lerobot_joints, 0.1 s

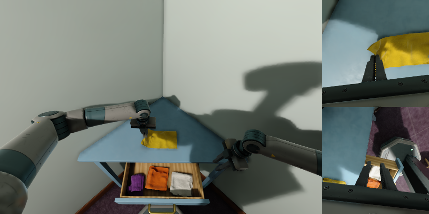R joints 27 65 -63 126 -120 68 -38, 372 -287 873, -1 24 -97, -100 -7 0, 29. L joints 57 25 -86 96 -124 84 -109, 557 94 856, 5 3 -100, -2 -100 -3, 3. Torso joints 874. Base. Head 0 49. Camera 134 -1 1596, 66 0 -75, 0 -100 0
{"right_j1.pos": 26.9, "right_j2.pos": 64.5, "right_j3.pos": -62.5, "right_j4.pos": 125.8, "right_j5.pos": -119.8, "right_j6.pos": 67.9, "right_j7.pos": -37.9, "right_grip.pos": 23, "left_j1.pos": 57.1, "left_j2.pos": 25.5, "left_j3.pos": -86.0, "left_j4.pos": 96.3, "left_j5.pos": -124.2, "left_j6.pos": 83.6, "left_j7.pos": -109.1, "left_grip.pos": 3, "t1.pos": 873.7, "forward.pos": 0.0, "left.pos": 0.0, "turn_left.pos": 0.0, "pan.pos": 0.0, "tilt.pos": 48.6}

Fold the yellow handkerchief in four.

{"right_j1.pos": 26.9, "right_j2.pos": 64.5, "right_j3.pos": -62.5, "right_j4.pos": 125.8, "right_j5.pos": -119.8, "right_j6.pos": 67.9, "right_j7.pos": -37.9, "right_grip.pos": 23, "left_j1.pos": 59.7, "left_j2.pos": 21.0, "left_j3.pos": -87.4, "left_j4.pos": 97.8, "left_j5.pos": -126.0, "left_j6.pos": 89.9, "left_j7.pos": -103.9, "left_grip.pos": 0, "t1.pos": 873.7, "forward.pos": 0.0, "left.pos": 0.1, "turn_left.pos": 0.0, "pan.pos": 0.0, "tilt.pos": 48.6}
